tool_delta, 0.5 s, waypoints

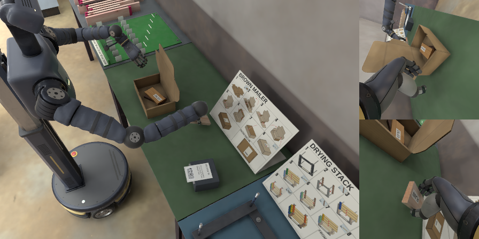R 96 1062 840, 20 98 3, -16 0 99, 53, tips 15 10 124, 21 79 125, 4 78 125, -12 78 121, -28 74 109. L -233 1004 1205, 46 87 19, -43 4 90, 37, tips 15 -21 124, 21 -72 125, 4 -73 125, -13 -73 122, -27 -75 109. Base. Camera 1933, 0 79 61, 100 0 0

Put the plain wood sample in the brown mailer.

R578500425512509535486t502522497i500482497m500495499r500495500l500500500 L501499499500500500499t500500500i500500499m500500500r500499500l500500500 B500500500
